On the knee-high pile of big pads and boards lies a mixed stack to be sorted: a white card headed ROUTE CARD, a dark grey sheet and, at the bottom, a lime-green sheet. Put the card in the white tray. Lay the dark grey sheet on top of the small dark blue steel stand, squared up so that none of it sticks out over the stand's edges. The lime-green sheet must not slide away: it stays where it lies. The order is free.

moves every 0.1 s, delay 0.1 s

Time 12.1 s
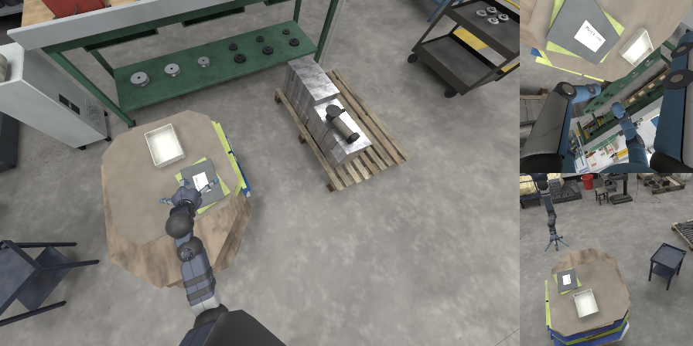C569 R431671293473574561471433568030t500477646i612500631m500523647r388500631e473640195

R500521500e500521500
R500520500e500521500
R500521500e500521500
R500522500e500521500
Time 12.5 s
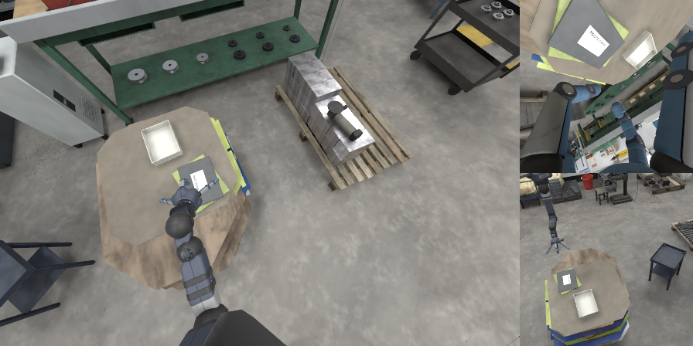C569 R431671293473574561471433568030t500477646i612500631m500523647r388500631e473639195

R500521500e500521500
R500521500e500521500
R500520500e500521500
R500520500e500521500
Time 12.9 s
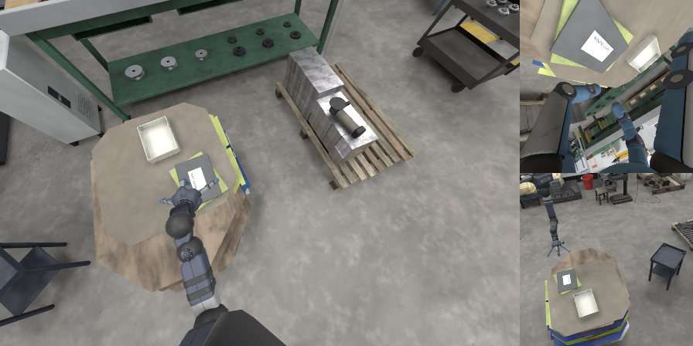C569 R431671293473574562471433568030t500477646i612500631m500523647r388500631e473639195

R500521500e500521500
R500521500e500521500
R500521500e500521500
R500520500e500521500
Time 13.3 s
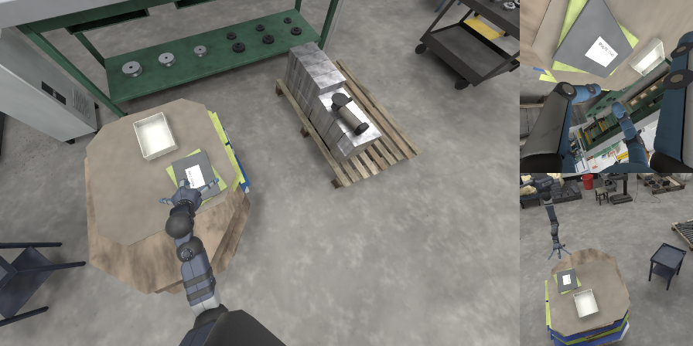C569 R431671293473574562471433568030t500477646i612500631m500523647r388500631e473639195

R500520500e500521500
R500520500e500521500
R500521500e500521500
R500521500e500521500
